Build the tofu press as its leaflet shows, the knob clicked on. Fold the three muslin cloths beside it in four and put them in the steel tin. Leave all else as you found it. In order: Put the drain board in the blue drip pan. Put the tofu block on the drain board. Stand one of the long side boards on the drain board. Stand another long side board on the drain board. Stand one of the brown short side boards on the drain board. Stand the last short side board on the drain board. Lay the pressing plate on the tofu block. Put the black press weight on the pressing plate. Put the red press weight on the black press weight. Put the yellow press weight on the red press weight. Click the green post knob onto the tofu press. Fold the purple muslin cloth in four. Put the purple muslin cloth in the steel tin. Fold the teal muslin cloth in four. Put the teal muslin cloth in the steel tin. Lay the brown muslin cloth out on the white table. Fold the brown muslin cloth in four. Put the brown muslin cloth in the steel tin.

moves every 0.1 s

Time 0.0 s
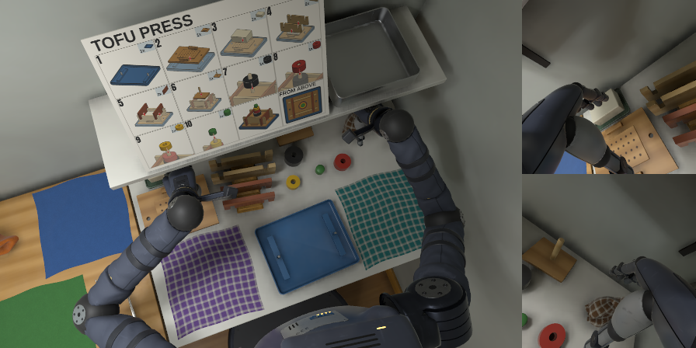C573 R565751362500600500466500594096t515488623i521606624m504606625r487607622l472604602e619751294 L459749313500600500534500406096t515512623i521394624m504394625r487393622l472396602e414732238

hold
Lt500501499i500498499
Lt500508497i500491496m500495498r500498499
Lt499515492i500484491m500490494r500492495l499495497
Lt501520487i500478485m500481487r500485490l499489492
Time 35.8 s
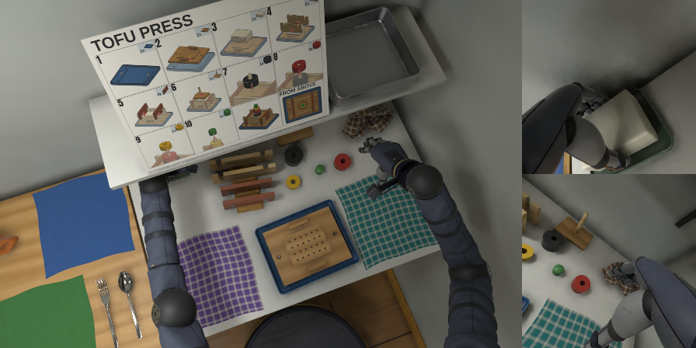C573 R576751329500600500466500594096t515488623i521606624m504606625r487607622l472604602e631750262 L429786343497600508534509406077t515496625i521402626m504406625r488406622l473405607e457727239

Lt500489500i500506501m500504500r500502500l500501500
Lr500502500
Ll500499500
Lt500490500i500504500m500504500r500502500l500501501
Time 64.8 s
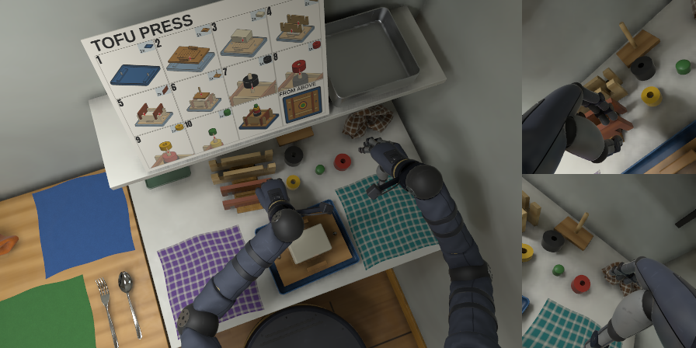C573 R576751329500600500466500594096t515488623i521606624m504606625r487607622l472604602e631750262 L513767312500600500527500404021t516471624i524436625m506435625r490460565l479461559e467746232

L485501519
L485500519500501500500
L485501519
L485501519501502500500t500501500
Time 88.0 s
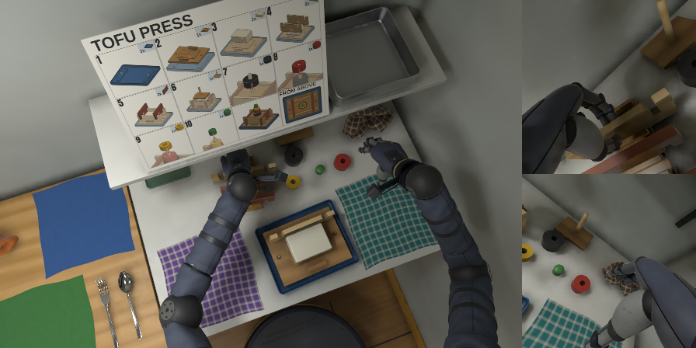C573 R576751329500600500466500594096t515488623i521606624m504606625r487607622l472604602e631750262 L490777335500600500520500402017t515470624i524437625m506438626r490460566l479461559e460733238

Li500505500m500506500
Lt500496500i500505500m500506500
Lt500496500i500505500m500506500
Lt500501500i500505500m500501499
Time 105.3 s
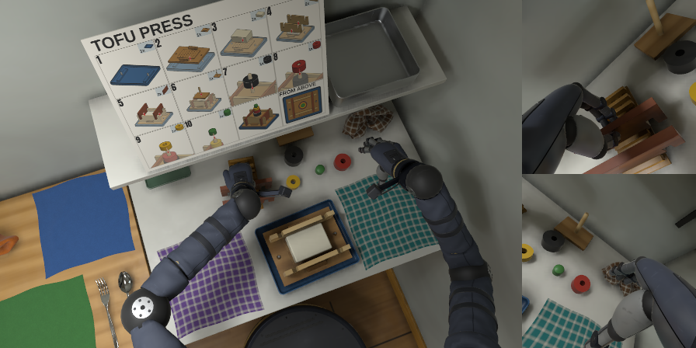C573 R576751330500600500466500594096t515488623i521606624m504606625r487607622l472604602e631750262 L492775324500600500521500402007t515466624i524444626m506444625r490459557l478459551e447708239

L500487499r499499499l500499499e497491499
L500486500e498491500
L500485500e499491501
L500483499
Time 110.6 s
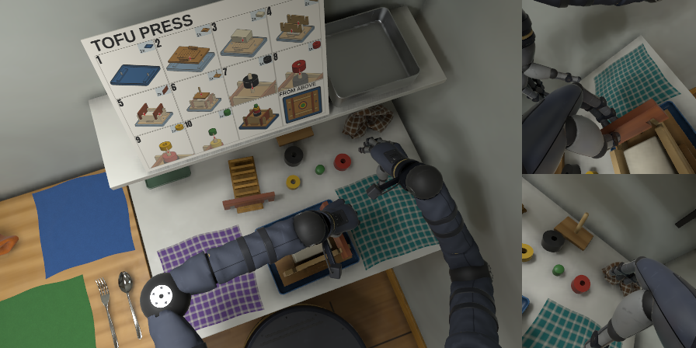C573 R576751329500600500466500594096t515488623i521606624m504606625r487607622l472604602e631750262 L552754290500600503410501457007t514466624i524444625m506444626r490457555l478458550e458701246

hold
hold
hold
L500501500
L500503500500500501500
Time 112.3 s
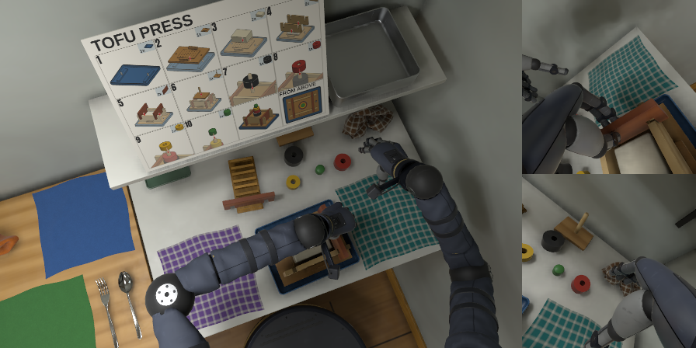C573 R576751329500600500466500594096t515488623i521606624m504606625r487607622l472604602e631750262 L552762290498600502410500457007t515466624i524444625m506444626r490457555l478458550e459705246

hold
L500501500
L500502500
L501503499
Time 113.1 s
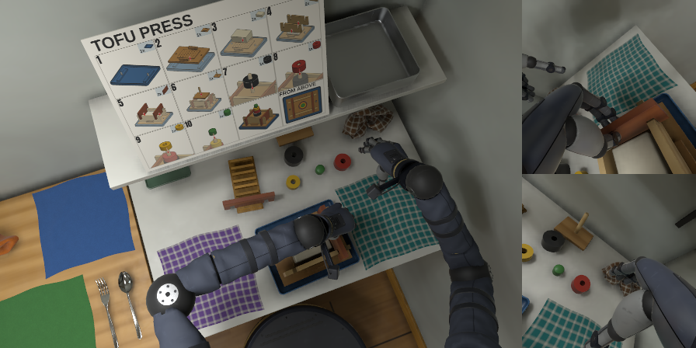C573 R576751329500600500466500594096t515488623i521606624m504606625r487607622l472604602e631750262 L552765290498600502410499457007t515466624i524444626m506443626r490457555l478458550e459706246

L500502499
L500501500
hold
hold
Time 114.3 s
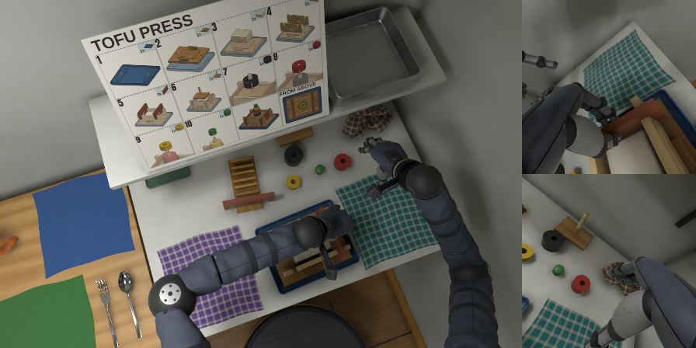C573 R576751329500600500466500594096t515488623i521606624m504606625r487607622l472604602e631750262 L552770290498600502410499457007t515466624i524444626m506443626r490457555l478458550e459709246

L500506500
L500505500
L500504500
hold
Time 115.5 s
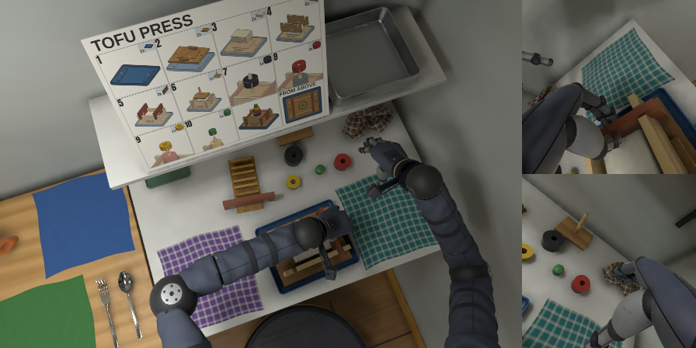C573 R576751329500600500466500594096t515488623i521606624m504606625r487607622l472604602e631750262 L552772290498600502410500457013t515469624i524441626m507441626r490457555l478458550e460710246

Lt500499500i500497500m500497500r500501504l500501503
Lr500501503
Lt500501500i500496500m500496500r500502507l501502506
L500499500r500501504l501501503
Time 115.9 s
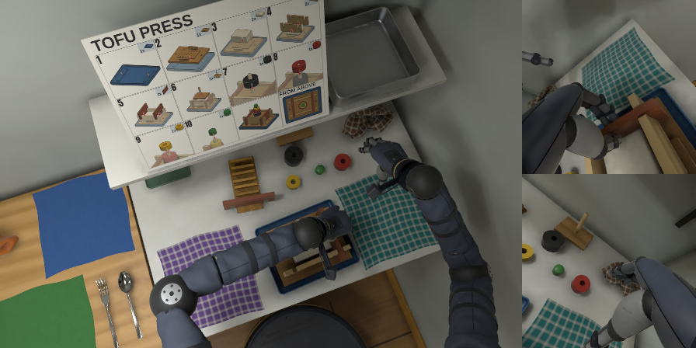C573 R576751329500600500466500594096t515488623i521606624m504606625r487607622l472604602e631750262 L552772290498600502410500457016t515469624i524438626m507438626r490459559l478459554e460710246

L500497500t500503500i500496500m500497500l501502504
L500494499r500500502l501501503
L500492499t500503500i500497500m500497500r500500502
L500490500r500500502l500500502
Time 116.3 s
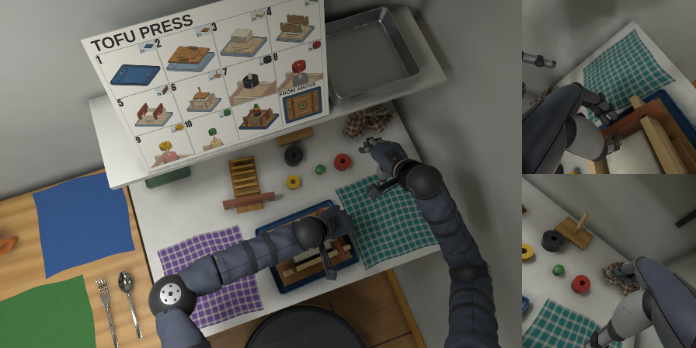C573 R576751329500600500466500594096t515488623i521606624m504606625r487607622l472604602e631750262 L552770290498600503410500457023t515472624i524434626m507434626r490459564l479461558e459709246

L500489500r500500502
L500489499
L500491499
L500495500
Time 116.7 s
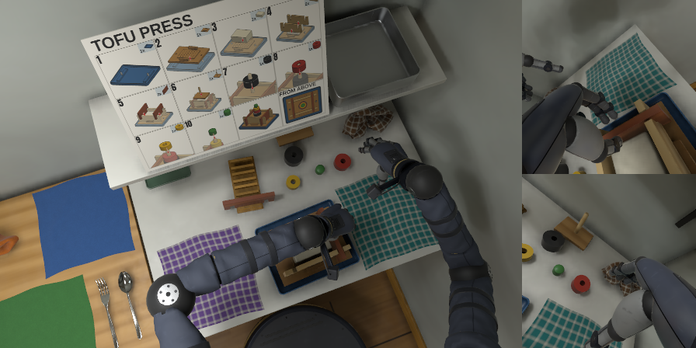C573 R576751329500600500466500594096t515488623i521606624m504606625r487607622l472604602e631750262 L552766290498600503410500457025t515473624i524433626m507433626r490459565l478461559e459707246

hold
Lr500501501
hold
L499500500
L497499501500498500500
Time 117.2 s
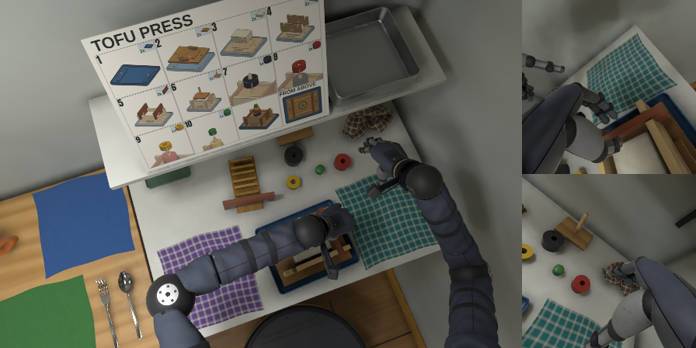C573 R576751329500600500466500594096t515488623i521606624m504606625r487607622l472604602e631750262 L552765290498600502410500457025t515473624i524433626m507433626r490460566l478461559e459707246

L494499502500496500500e496495499
L491499503500495500500
L488498504500493500500
L486498505499491499500
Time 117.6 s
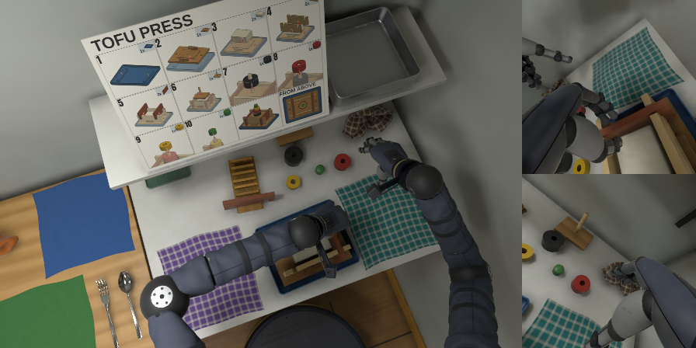C573 R576751329500600500466500594096t515488623i521606624m504606625r487607622l472604602e631750262 L548764291498600502414500449025t515473624i524433626m507433626r490460566l478461559e456705245

L484498506499490499500
L482498507499489499500
L479497508499487499500
L477498509499486499500
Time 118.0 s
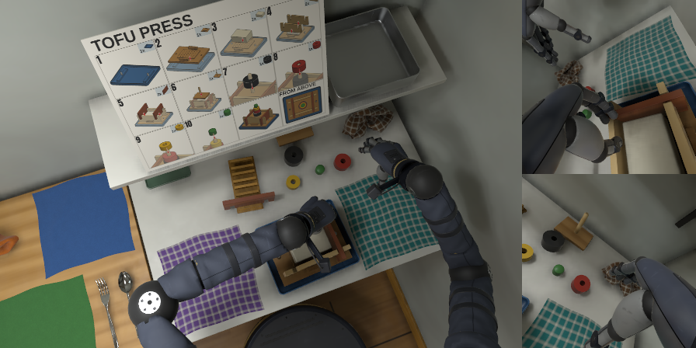C573 R576751329500600500466500594096t515488623i521606624m504606625r487607622l472604602e631750262 L539763294500600500425500434025t515473624i524433626m507433626r490460566l478461559e451705242

L476499509500485500500
L476501509500485500500
L477502510500485500500e490497494
L477502510500484500500
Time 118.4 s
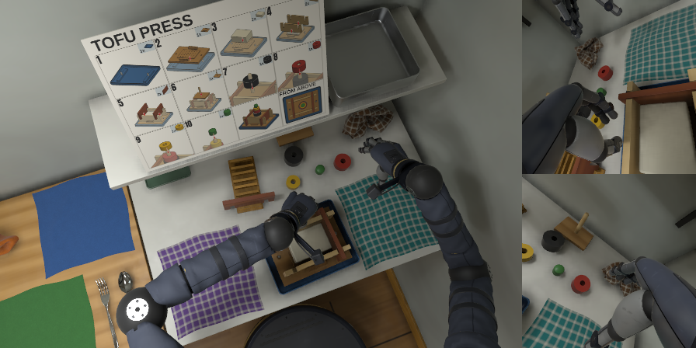C573 R576751329500600500466500594096t515488623i521606624m504606625r487607622l472604602e631750262 L529764299500600500441500419025t515473624i524433626m507433626r490460566l478461559e446704239

L477502510500484501500
L477503509500484500500
L477503510500484500500
L477503510500484500500
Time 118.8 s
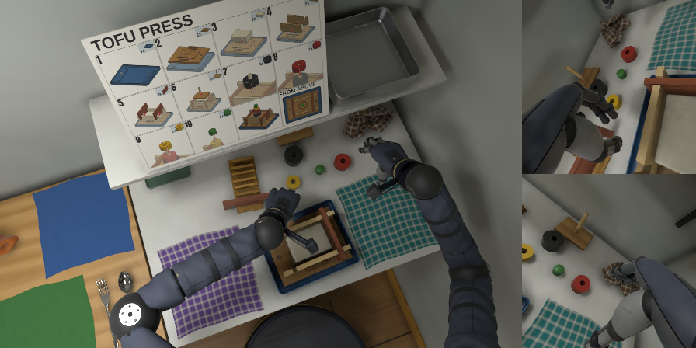C573 R576751329500600500466500594096t515488623i521606624m504606625r487607622l472604602e631750262 L519765303500600500463500407025t515473624i524433626m507433626r490460566l478461559e443705237

L477503510500485501500
L477503510500485501500
L477503510500484500500
L477503509500484500500
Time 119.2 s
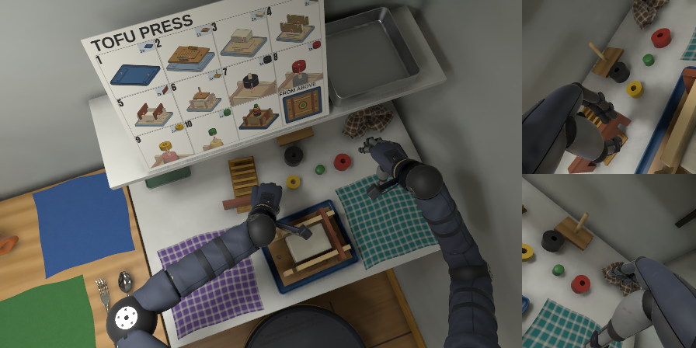C573 R576751329500600500466500594096t515488623i521606624m504606625r487607622l472604602e631750262 L509766307500600500485500401025t515473624i524433626m507433626r490460566l478461559e441707235

L477503509500485500500e497498498
L478502509500485500500e498497499
L480502509500486501500e499500499
L483502508500488501500
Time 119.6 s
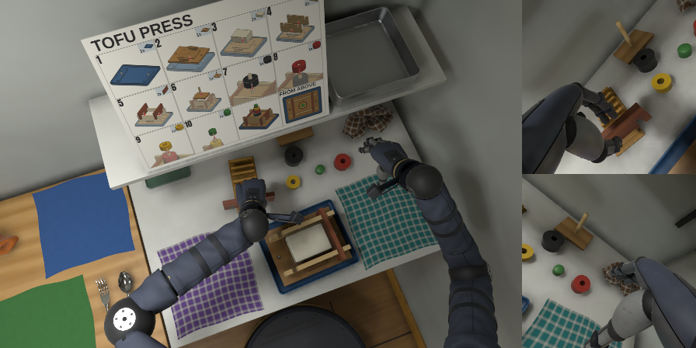C573 R576751329500600500466500594096t515488623i521606624m504606625r487607622l472604602e631750262 L500767311500600500507500400025t515473624i524433626m507433626r490460566l478461559e440707235

L485502507500489500500
L487502505500491500500
L489504504500493500500
L493506503500496500500
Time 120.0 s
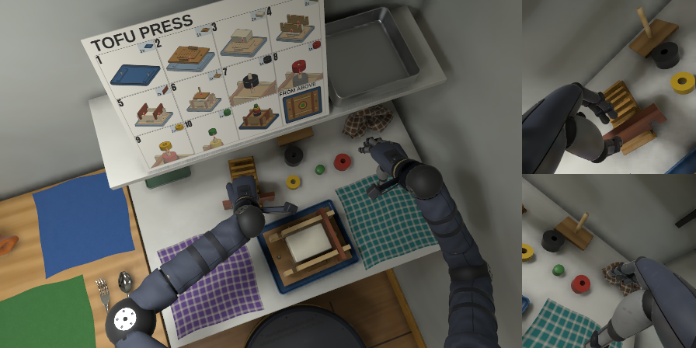C573 R576751329500600500466500594096t515488623i521606624m504606625r487607622l472604602e631750262 L495769313500600500519500402025t515473624i524433626m507433626r490460566l478461559e440708234

L496509502500498500500
L499511501
L500513500
L500513500
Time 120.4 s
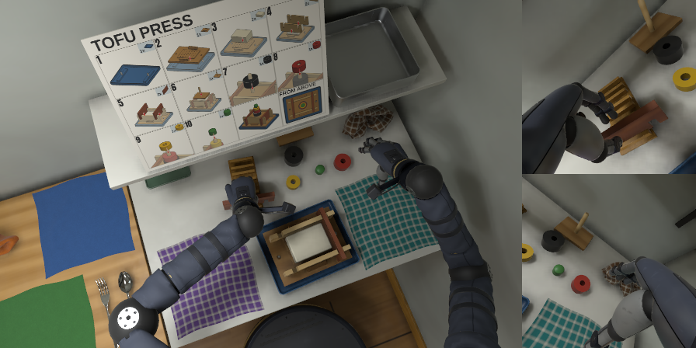C573 R576751329500600500466500594096t515488623i521606624m504606625r487607622l472604602e631750262 L494774314500600500520500402025t515473624i524433626m507433626r490460566l478461559e441710234

L500511500
L500508500
L500505500
hold
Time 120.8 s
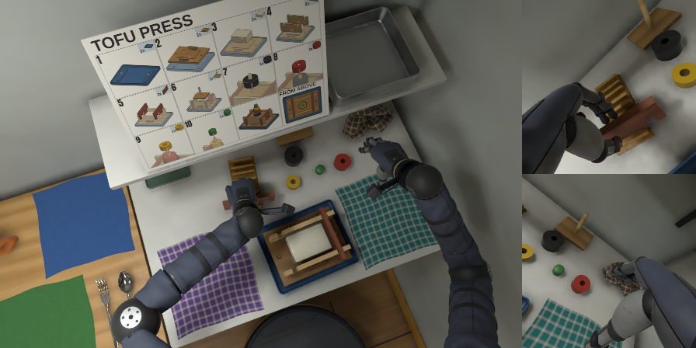C573 R576751329500600500466500594096t515488623i521606624m504606625r487607622l472604602e631750262 L494777314500600500520500402025t515473624i524433626m507433626r490460566l478461559e441713234

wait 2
Lt500495500i500506500m500506500
hold
Lt500495500i500506500m500506500
Lt500495500i499507500m500506500
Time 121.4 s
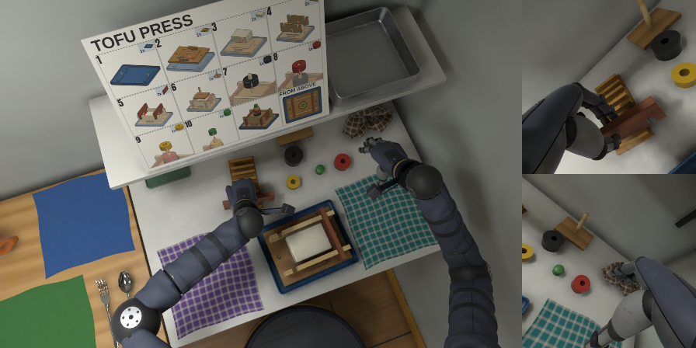C573 R576751329500600500466500594096t515488623i521606624m504606625r487607622l472604602e631750262 L494777314500600500520500402015t515469624i524439626m507438626r490460566l478461559e441713234

Lt500496500i500506500m500506500
Lt500496500i500507500m500506500
Lt500499499i500503499m500502499
Lt501493498i499504498m499503498r500500499
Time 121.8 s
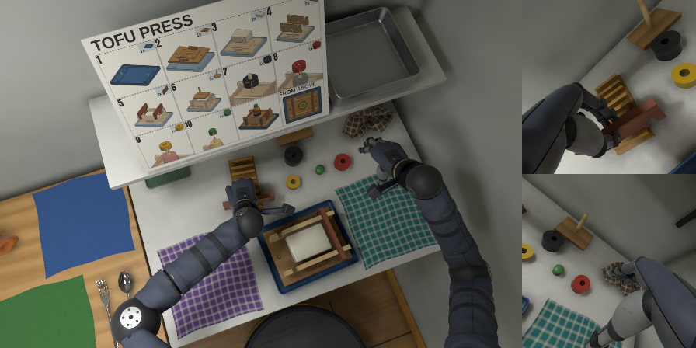C573 R576751329500600500466500594096t515488623i521606624m504606625r487607622l472604602e631750262 L494777314500600500520500402009t515468625i525444627m507443626r490460566l478461559e441713234

Lt501487496i498505497m499504497r500500497l501499498
Lt502484495i498506497m499506497
Lr500500497l501499497
Lt502486496i499507498r500500497
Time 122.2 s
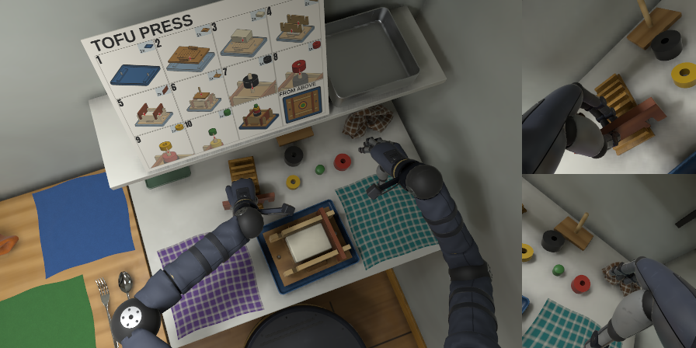C573 R576751329500600500466500594096t515488623i521606624m504606625r487607622l472604602e631750262 L494777314500600500520500402007t515466624i524443625m506443625r490460564l479460557e441713234

Lt502487496r500500497l500500498
Lr500500497l500500498
hold
Lr500499497l500499498
hold
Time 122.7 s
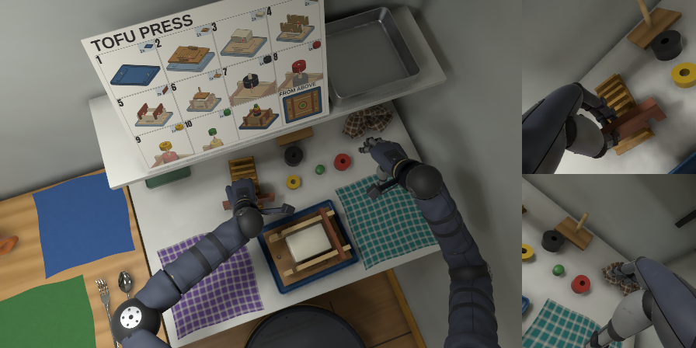C573 R576751329500600500466500594096t515488623i521606624m504606625r487607622l472604602e631750262 L494777314500600500520500402007t515466624i524444626m506443625r490460560l479460554e441713234

L500498500
L500495500i498508497r500499498l500499498
L500491500
L500488500
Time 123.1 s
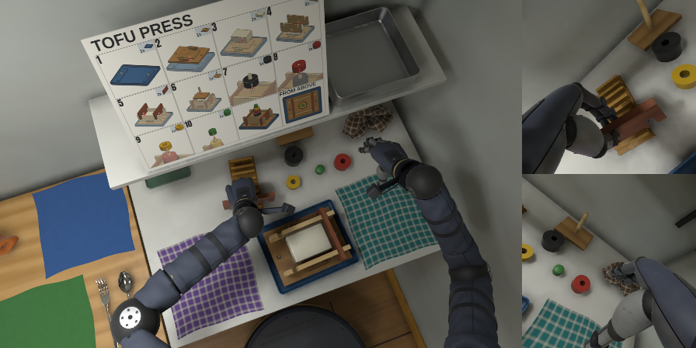C573 R576751330500600500466500594096t515488623i521606624m504606625r487607622l472604602e631750262 L494775314500600500520500402007t515466624i524444626m506443625r490459557l478458552e441712234

L500486500r499499499e499491501
L500486499e498488501
L501485498500501500500e497489500
L501484498500503500500
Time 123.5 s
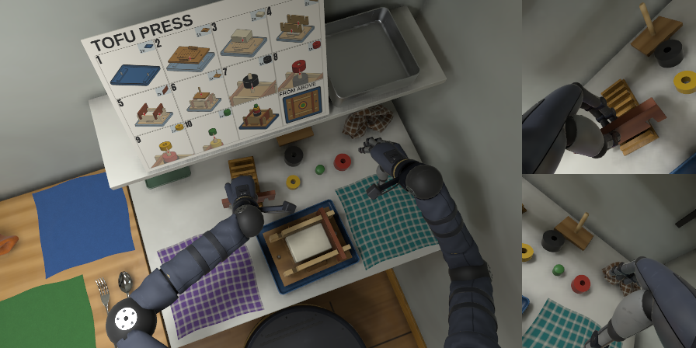C573 R576751329500600500466500594096t515488623i521606624m504606625r487607622l472604602e631750262 L494769314500600500519500402007t515466624i524444626m506443625r490458556l478458551e440708234

L501481497500505500500
L501478496500506500500
L503478495500507500500
L504479495500508500500
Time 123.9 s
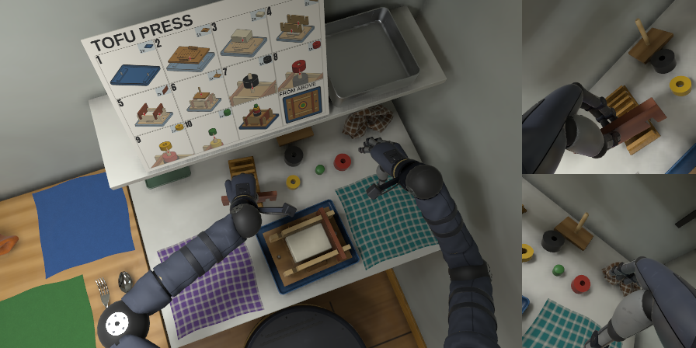C573 R576751329500600500466500594096t515488623i521606624m504606625r487607622l472604602e631750262 L495760312500600500511500401007t515466624i524444626m506443625r490458556l478458551e438703233

L505483493500509500500
L505487491500510500500
L508492489500512500500
L509495487500513500500
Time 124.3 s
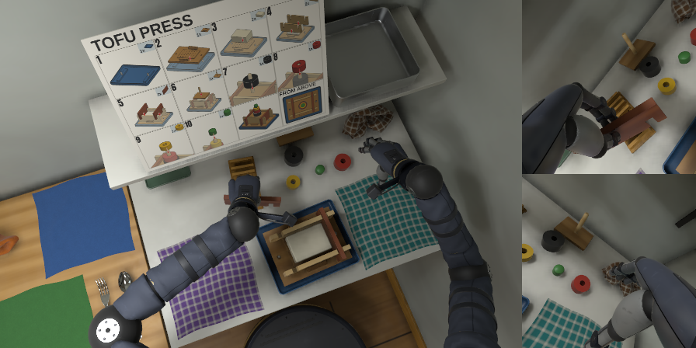C573 R576751329500600500466500594096t515488623i521606624m504606625r487607622l472604602e631750262 L498755308500600500496500400007t515466624i524444626m506443625r490458556l478458551e435701231

L510497486500514500500
L511498486500514500500e495497495
L511498485499514500500e496495496
L511498485499515500500e496497496
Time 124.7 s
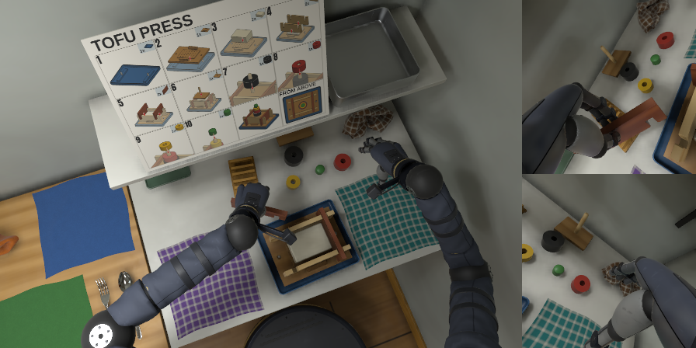C573 R576751330500600500466500594096t515488623i521606624m504606625r487607622l472604602e631750262 L502754302499600500475500403007t515466624i524444626m506443625r490458556l478458551e433699228

L511498485500515499500e495499495
L511498486500514499500
L510498486500514500500
L511497485500514500500
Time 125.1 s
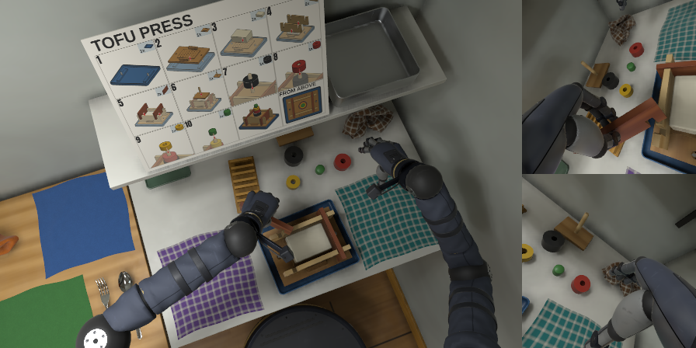C573 R576751330500600500466500594096t515488623i521606624m504606625r487607622l472604602e631750262 L506753297500600500457500410007t515466624i524444626m506443625r490458556l478458551e431699227

L511497485500515500500t501487496r500499499
L511498485500515500500
L511498486500514500500
L511498485499514499500
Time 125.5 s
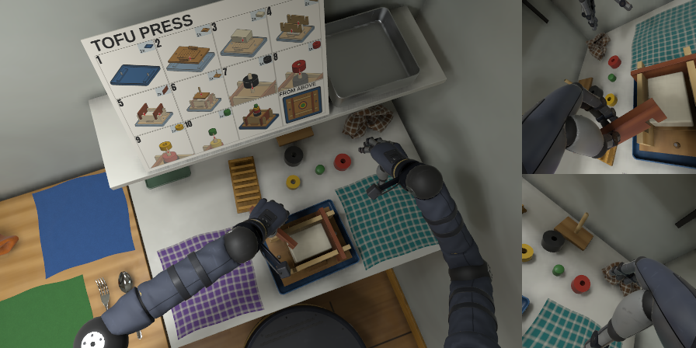C573 R576751329500600500466500594096t515488623i521606624m504606625r487607622l472604602e631750262 L512752290499600500436500423007t514466624i524444626m506443625r490457556l478458551e430699226

L511497485499515499500
L510498485500515500500
L510498486500514500500e502497502
L510498486500513500500
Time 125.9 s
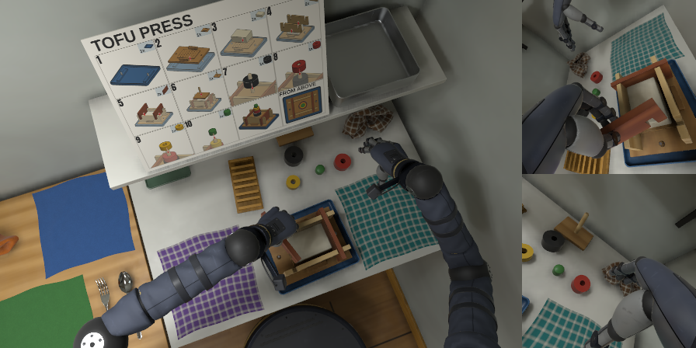C573 R576751329500600500466500594096t515488623i521606624m504606625r487607622l472604602e631750262 L516751283500600500421500439007t514466624i524444626m506443625r490457556l478458551e430699226

L510498487500512500500
L509499488500511500500
L507499490499510500500
L506499492499508500500
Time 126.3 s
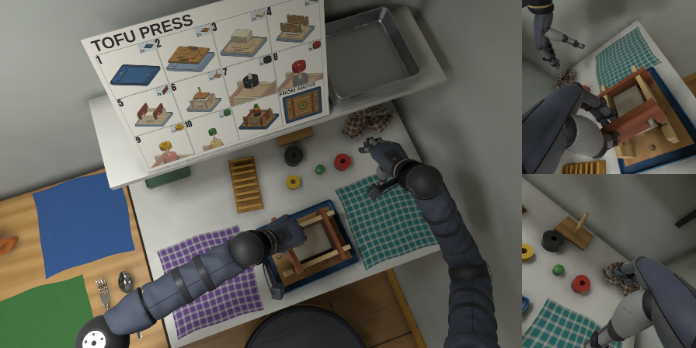C573 R576751329500600500466500594096t515488623i521606624m504606625r487607622l472604602e631750262 L520751278500600500412500453007t514466624i524444626m506443625r490457556l478458551e431699227

L505500494500506500500
L503503496500504500500
L501505498
L500506499
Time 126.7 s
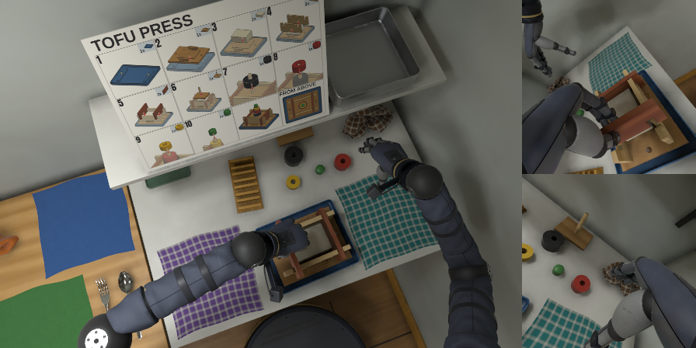C573 R576751329500600500466500594096t515488623i521606624m504606625r487607622l472604602e631750262 L521751277500600500409500459007t514466624i524444626m506443625r490457556l478458551e431700227

L500505500
hold
hold
hold
L500501500
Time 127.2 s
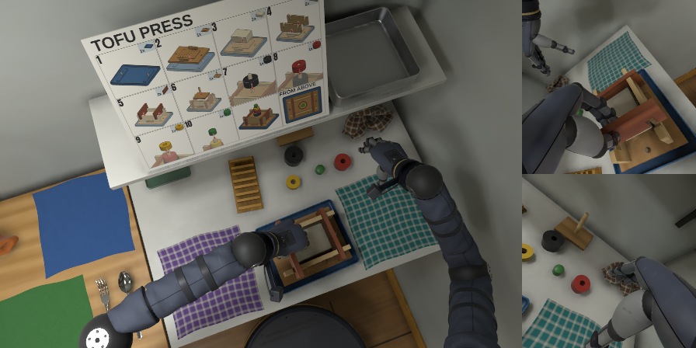C573 R576751329500600500466500594096t515488623i521606624m504606625r487607622l472604602e631750262 L522753277500600500409500459007t514466624i524444626m506443625r490457556l478458551e431701227

L500502500499500500500
L500503500
L500504500
L500505500
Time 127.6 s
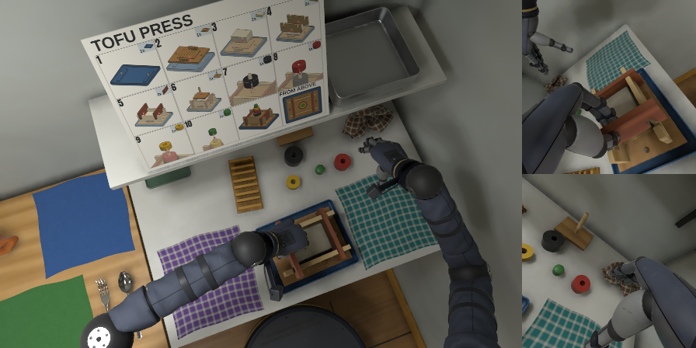C573 R576751329500600500466500594096t515488623i521606624m504606625r487607622l472604602e631750262 L522755277500600499409499459007t514466624i524444626m506443625r490457556l478458551e432702227

L500506500
L500508500
L500509500
L500509500
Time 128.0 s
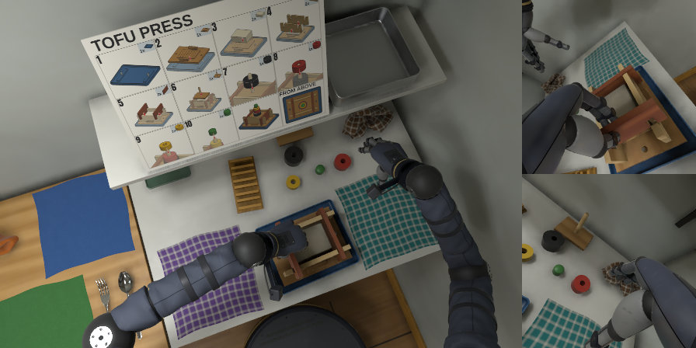C573 R576751329500600500466500594096t515488623i521606624m504606625r487607622l472604602e631750262 L522758277500600499409499459007t514466624i524444626m506443625r490457556l478458551e432704227

L500508500
L500507500
L500507499
L500506499m500505498
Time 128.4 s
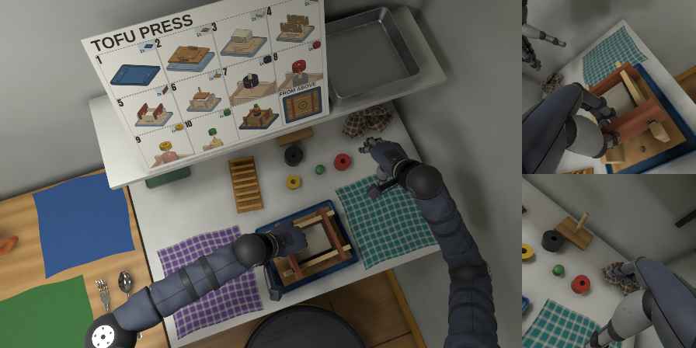C573 R576751329500600500466500594096t515488623i521606624m504606625r487607622l472604602e631750262 L522762277500600499409499459007t514466624i524444626m506443625r490457556l478458551e432706227

L500504500
hold
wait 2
L500501500
L500502500501499500500
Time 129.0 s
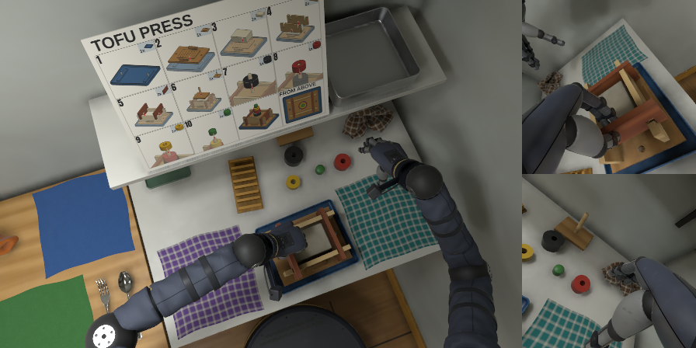C573 R576751329500600500466500594096t515488623i521606624m504606625r487607622l472604602e631750262 L522762277500600499409499459007t514466624i524444626m506443626r490457556l478458551e432707227

L500502499e500497500
L500502499
L500502500
L500503500
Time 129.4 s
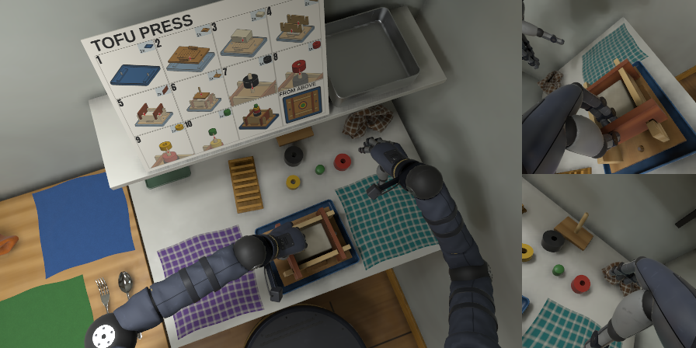C573 R576751329500600500466500594096t515488623i521606624m504606625r487607622l472604602e631750262 L522764277500600500409500458007t514466624i524444626m506443626r490457556l478458551e432706227

L500503500
L500503500
L500502500
L500502500
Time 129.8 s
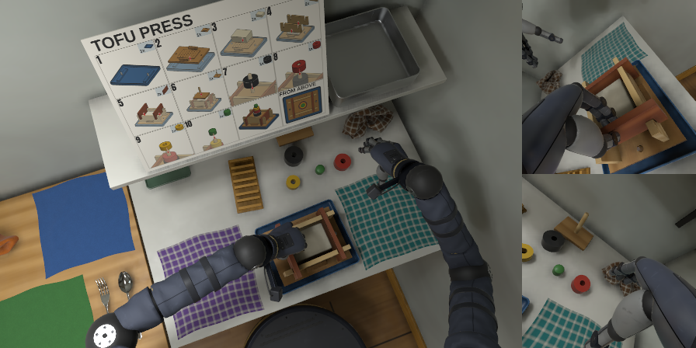C573 R576751329500600500466500594096t515488623i521606624m504606625r487607622l472604602e631750262 L522765277500600500409500458007t514466624i524444626m506443626r490457556l478458551e432707227

hold
hold
hold
L500502499
L500505499
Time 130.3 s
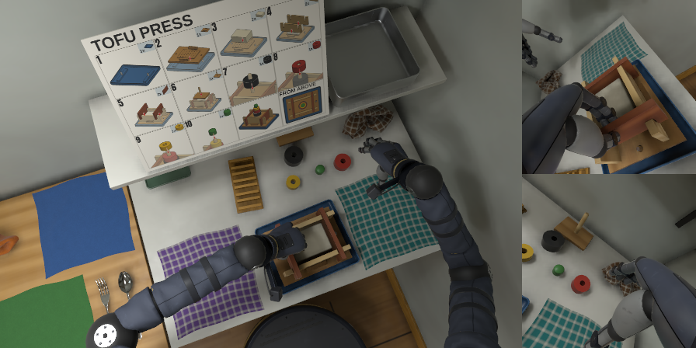C573 R576751329500600500466500594096t515488623i521606624m504606625r487607622l472604602e631750262 L522766277500600500409500458007t514466624i524444626m506443626r490457556l478458551e432707227

L500507500
L500507500
L500507500
L500507500
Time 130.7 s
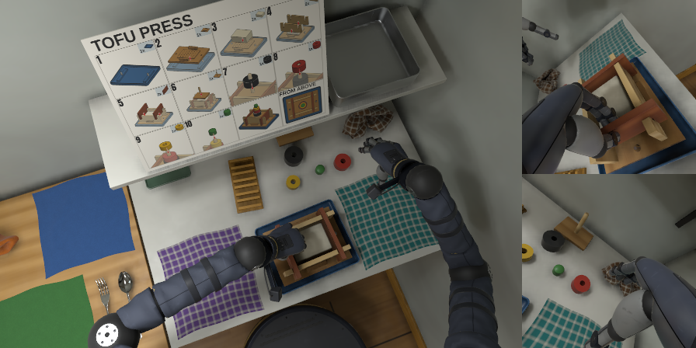C573 R576751329500600500466500594096t515488623i521606624m504606625r487607622l472604602e631750262 L522769277500600500409500458007t514466624i524444626m506443626r490457556l478458551e432709227

L500507500
L500506499
L500505499
L500504500
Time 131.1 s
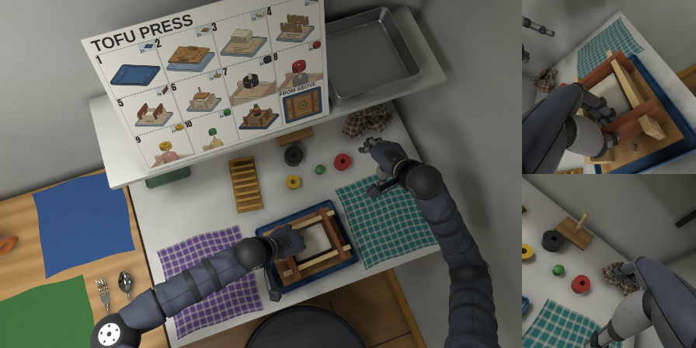C573 R576751329500600500466500594096t515488623i521606624m504606625r487607622l472604602e631750262 L522771277500600500409500458007t514466624i524444626m506443626r490457556l478458551e433711227

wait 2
L500501500t501490497i499506498m500504498
Lt500497499i500502499m500501499
Lt500501500i500499500m500499500
Lt500502500i500498500m500498500
Lt500502500i500497500m500497500
